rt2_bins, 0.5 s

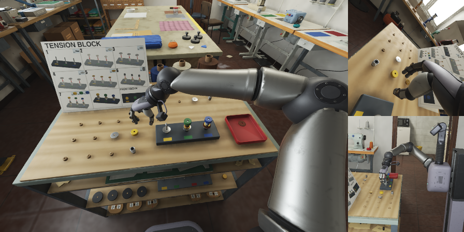R 462 61 99, 0 1 -100, 33 95 2, 40, tips 13 13 105, 20 66 106, 6 65 105, -9 33 55. Base. Head -7 47. Camera 130 -11 471, 68 -8 -73, -12 -99 0

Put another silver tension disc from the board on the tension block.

0 135 199 100 129 128 137 128 128 128 128 128 128 128 128 128 128 128 128 128 128 128 128 128 128
